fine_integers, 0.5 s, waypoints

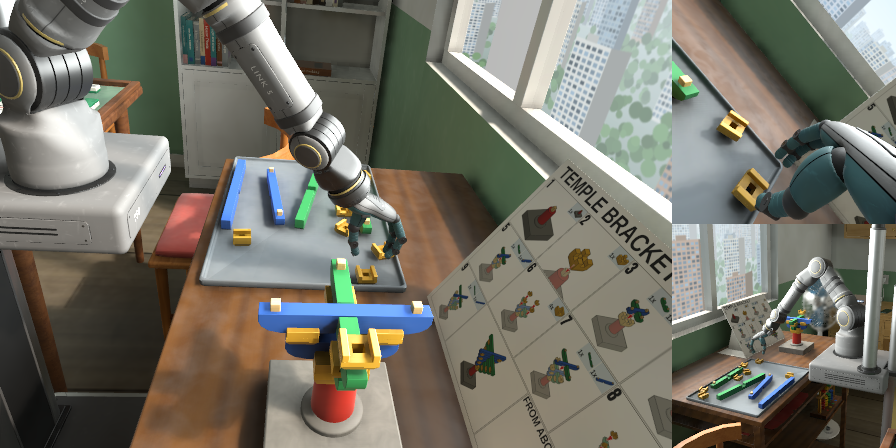R 543 -47 69, 0 0 -100, 100 6 0, 41, tips 13 13 105, 20 66 106, 6 66 106. Base. Camera 398 -684 493, 11 85 -51, 99 -7 10
54322,-4684,6857,-21478,-22916,-1,4053,1264,1296,10471,1999,6608,10579,559,6609,10591,0,0,0

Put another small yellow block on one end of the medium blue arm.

54180,-4808,3008,-21470,-22917,-10,3302,1264,1746,10471,1999,6108,10579,559,6109,10591,-3,0,1
